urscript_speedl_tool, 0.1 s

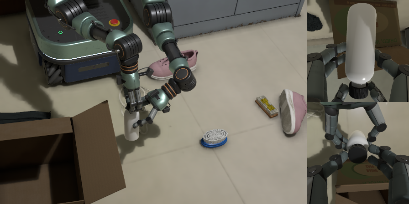R 21 1298 1199, 9 98 -15, 40 -18 -90, 36, tips 0 -27 145, 12 27 146, -12 26 147. L 28 1369 1194, -76 46 -45, 43 -17 -89, 43, tips 0 35 145, 12 -25 147, -12 -26 146. Camera 1641, 5 73 68, 100 -8 0

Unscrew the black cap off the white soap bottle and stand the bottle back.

speedl(in_tool([0.000, 0.000, 0.000, 0.00, 0.00, 0.00]), a=5) # right
rq_move(230) # right
set_thumb([0.000, -0.027, 0.001]) # right
set_index([0.000, 0.000, 0.000]) # right
set_middle([0.000, 0.017, 0.001]) # right
speedl(in_tool([0.000, 0.000, 0.000, 0.00, 0.00, 0.00]), a=5) # left
rq_move(198) # left
set_thumb([0.000, 0.000, 0.000]) # left
set_index([0.000, 0.000, 0.000]) # left
set_middle([0.000, 0.000, 0.000]) # left
